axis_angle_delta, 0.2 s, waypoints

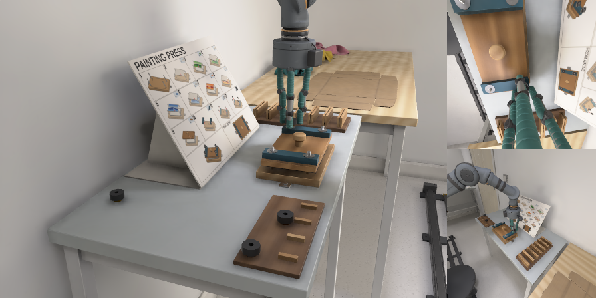R 602 -292 80, 0 0 -100, 81 58 0, 34. Base. Camera 386 721 416, 34 -86 -37, -93 -36 -2

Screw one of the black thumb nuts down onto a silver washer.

position: 0.0 0.0 0.0; rotation: 0.00 0.00 -1.00 49.4; gripper: 0.0
base: 0.0 0.1 0.0
